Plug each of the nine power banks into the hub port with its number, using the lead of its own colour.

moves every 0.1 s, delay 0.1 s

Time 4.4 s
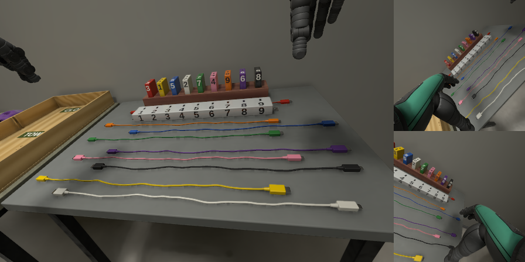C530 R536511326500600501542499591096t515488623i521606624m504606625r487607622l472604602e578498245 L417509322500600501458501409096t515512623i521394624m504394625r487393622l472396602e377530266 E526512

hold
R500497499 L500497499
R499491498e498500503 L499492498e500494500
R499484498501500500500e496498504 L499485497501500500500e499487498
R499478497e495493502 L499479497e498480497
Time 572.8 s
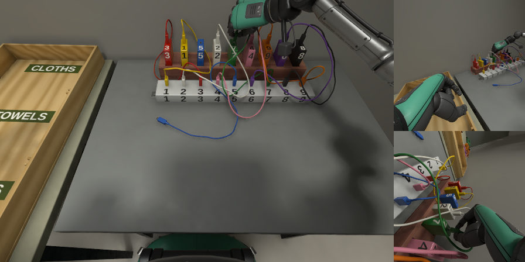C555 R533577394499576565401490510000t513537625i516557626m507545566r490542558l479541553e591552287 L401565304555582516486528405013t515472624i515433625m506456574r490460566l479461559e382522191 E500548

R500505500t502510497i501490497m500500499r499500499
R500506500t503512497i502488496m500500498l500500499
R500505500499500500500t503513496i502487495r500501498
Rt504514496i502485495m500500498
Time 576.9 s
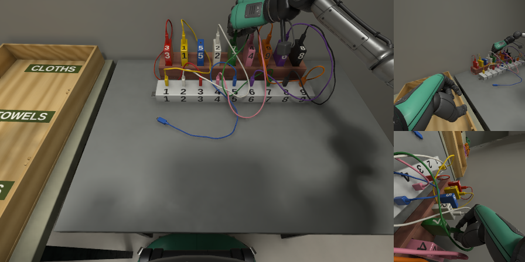C555 R532577395499576565401490510000t513537624i516558626m506545565r490543557l478541552e590552288 L401565304555582516486528405013t515472624i515433625m506456574r490460566l479461559e382522191 E500548

R500505499t502511497i502488496m500500499r500500499
Rt503513496i502486495l500500499
Rt504514495i503485494
Rt504515495i503484494m500500499
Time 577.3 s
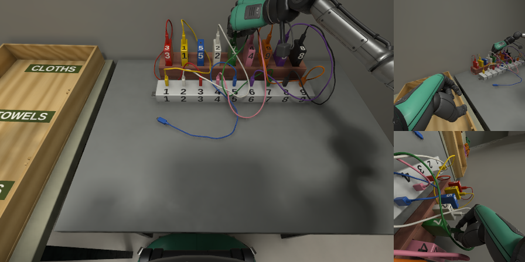C555 R532578395499576565401490510000t512538624i516557626m506545564r490543557l478541552e590552287 L401565304555582516486528405013t515472624i515433625m506456574r490460566l479461559e382522191 E500548

Rt505516495i503483494r500501499
Rl500501500
Rt505516494i503481493m500500499
R501503500495500499500t505517494i503480492
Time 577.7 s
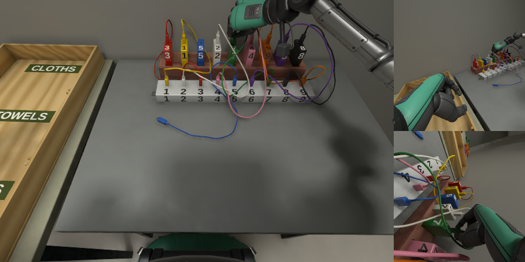C555 R532578395499576565401489510000t512539624i516558626m506545563r490543556l478541551e590552287 L401565304555582516486528405013t515472624i515433625m506456574r490460566l479461559e382522191 E500548

R501503500491500499500
R501503501489500500500t505517494
R501503501489500500500
R501503501489500500500
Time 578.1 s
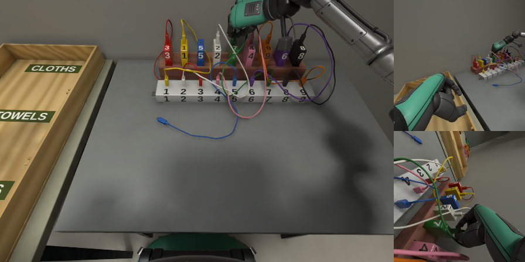C555 R532578394499581558401490511000t511539624i516558626m506545563r490543556l478542551e588550290 L401565304555582516486528405013t515472624i515433625m506456574r490460566l479461559e382522191 E500548

R501502501489500499500
R501502501489500499500
R501502501489500500500
R501502501493500500500
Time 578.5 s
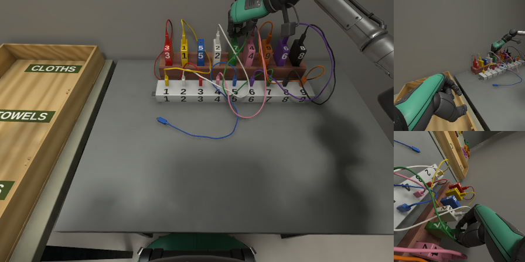C555 R532578394499589546401492512000t510540624i516558626m506545563r490543556l478542551e582546294 L401565304555582516486528405013t515472624i515433625m506456574r490460566l479461559e382522191 E500548

R501503500
hold
hold
hold
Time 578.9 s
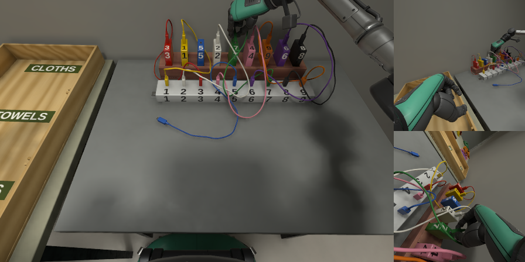C555 R532578395498591541401492513000t510540624i516558626m506545563r490543556l478542551e579544295 L401565304555582516486528405013t515472624i515433625m506456574r490460566l479461559e382522191 E500548

R501504498499502502500
R502505497499504504500
R502506496499505506500e512506494
R502506496499504506500
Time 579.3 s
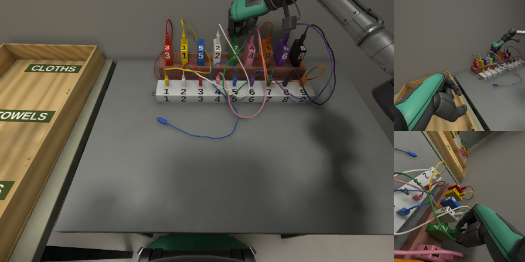C555 R532578394497591541402489515000t509540624i516558626m506545563r490543556l478542551e580546294 L401565304555582516486528405013t515472624i515433625m506456574r490460566l479461559e382522191 E500548

R502505498499503503500
hold
hold
hold
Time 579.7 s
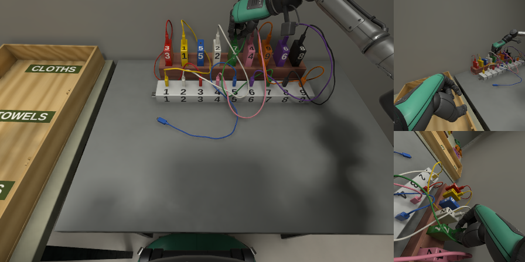C555 R532579393493591541403484520000t509540624i516557626m506545563r490543556l478542551e583547293 L401565304555582516486528405013t515472624i515433625m506456574r490460566l479461559e382523191 E500548

hold
hold
hold
hold
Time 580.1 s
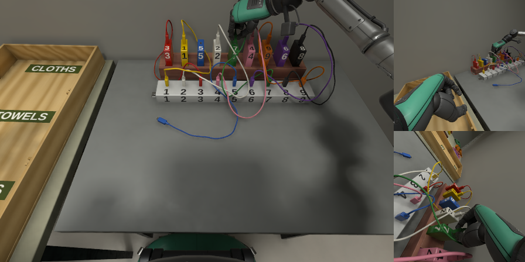C555 R532579393493591540403484520000t509540624i516557626m506545563r490543556l478542551e583547293 L401565304555582516486528405013t515472624i515433625m506456574r490460566l479461559e382523191 E500548

hold
hold
hold
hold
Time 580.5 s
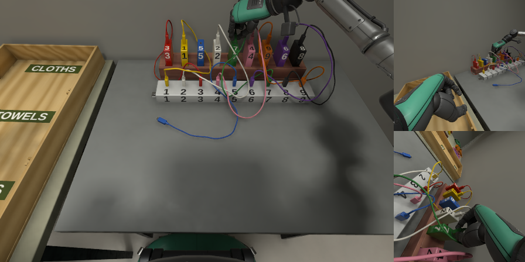C555 R533579393494591540403484520000t509540624i516557626m506545563r490543556l478542551e583547293 L401565304555582516486528405013t515472624i515433625m506456574r490460566l479461559e382522191 E500548

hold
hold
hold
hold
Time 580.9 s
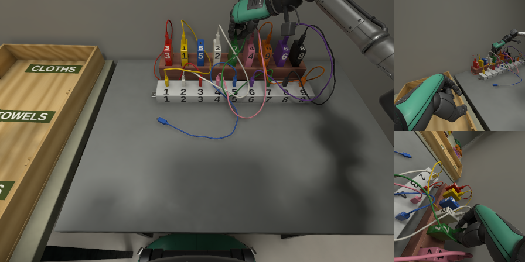C555 R533579393494591540403484520000t510540624i516557626m506545563r490543556l478542551e583547293 L401565304555582516486528405013t515472624i515433625m506456574r490460566l479461559e382522191 E500548

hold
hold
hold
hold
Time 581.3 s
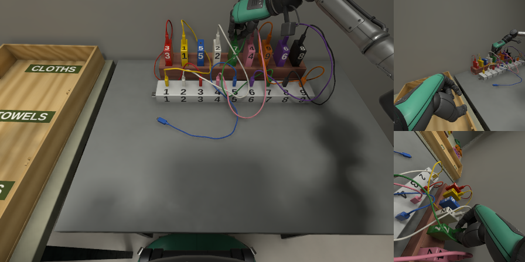C555 R533579393494591540403484520000t510539624i516557626m506545563r490543556l478542551e583547293 L401565304555582516486528405013t515472624i515433625m506456574r490460566l479461559e382522191 E500548

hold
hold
R500502500500496497500t506513496i502484494
R499502500500493494500t506510497i502486495
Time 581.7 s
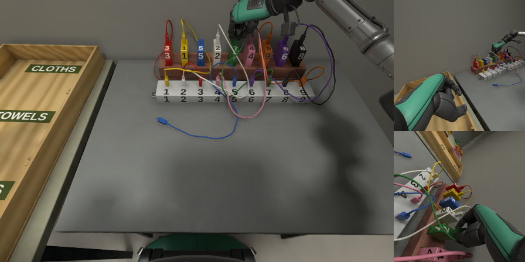C555 R533579393494591540403485519000t510539624i516557626m506545563r490543556l478542551e583547293 L401565304555582516486528405013t515472624i515433625m506456574r490460566l479461559e382522191 E500548

R498501501500492493500t506508498i502489496
R499501501499492493500t506507498i502490497m500500501
R499501500499494495500t505506498i501491497m500500502r500499501l501499501
Rt505506499i501492498m500499503r500499502l501499502
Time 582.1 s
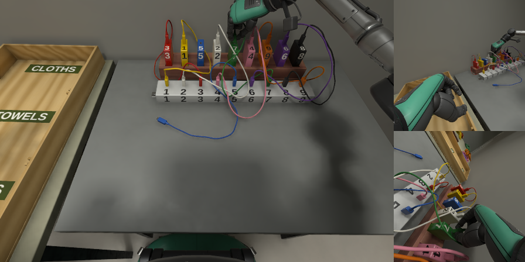C555 R532579394497592540401494508000t511538624i516558626m506545563r490543556l478542551e579544295 L401565304555582516486528405013t515472624i515433625m506456574r490460566l479461559e382522191 E500548

Rt504505499m500499503r500499503l501499502
Ri501493498m500499503r500499503l501499502
hold
R501502500t504507498i501491497m500500502r500499502l500499502
R502503500500499500500t505515495i503483494l500500501
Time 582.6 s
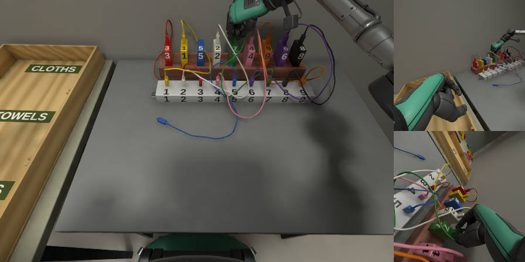C555 R532579394498592539400495507000t512538624i516558626m506544567r490541559l479540554e578543296 L401565304555582516486528405013t515472624i515433625m506456574r490460566l479461559e382522191 E500548

R502505500500498501500t506524490i505474488m500500499r500501500
R503507500500498501500t506527488i505470486m500500497r500501498l501501498
R503508500500498501500r500501497
R503508500m500500497l500501498
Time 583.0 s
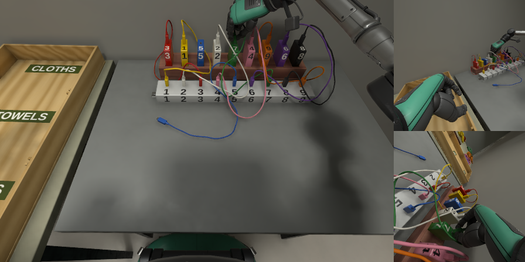C555 R532580394496592540400493505000t511539624i516557626m506544567r490542559l478540554e577544296 L401565304555582516486528405013t515472624i515433625m506456574r490460566l479461559e382523191 E500548

Rm500501498r500501498l500501498
hold
hold
R503507501499503503500
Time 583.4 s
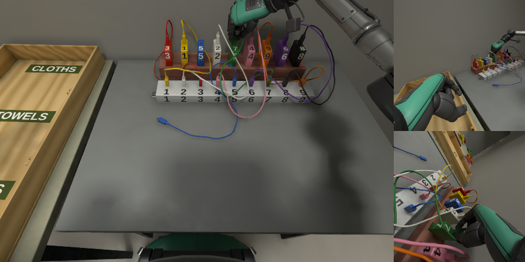C555 R532580394495591541400492504000t510540623i516557626m506545564r490543557l478542551e578544296 L401565304555582516486528405013t515472624i515433625m506456574r490460566l479461559e382523192 E500548

R504507501499506506500
R504507502499507507500
R503508502499507507500
R503508502499507508500
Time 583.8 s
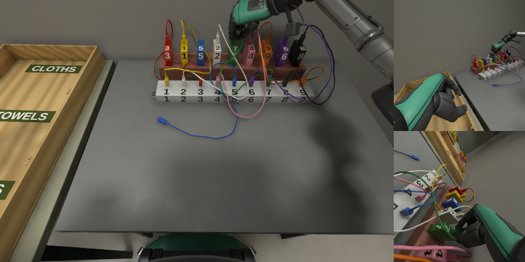C555 R532580394490591541402484511000t509540623i516557626m506545564r490543557l478542551e580547295 L401565304555582516486528405013t515472624i515433625m506456574r490460566l479461559e382523192 E500548

R503508501499507508500
R503507501499505505500
hold
R502507502
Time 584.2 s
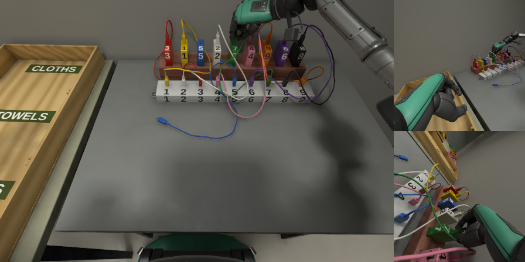C555 R533580394485590542405475519000t509540623i516557626m506545564r490543557l478542551e584550292 L401565304555582516486528405013t515472624i515433625m506456574r490460566l479461559e382523192 E500548

hold
Rt510530486i506467482m500500499r499500499
R502509502499501500500t510533483i507464479
R503511502499502501500t510534483
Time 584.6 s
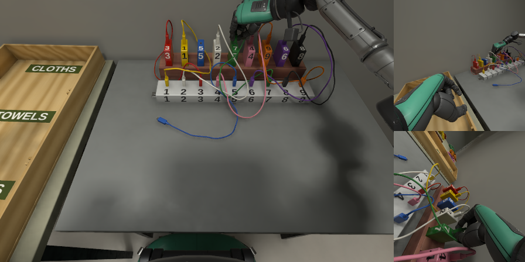C555 R533580394485590542405475519000t508540623i517556626m506545563r490543556l478542551e584550292 L401565304555582516486528405013t515472624i515433625m506456574r490460566l479461559e382523192 E500548

R504512502499503502500i507464479
R505514502499503502500
R505515503499503502500
R505516503499502502500
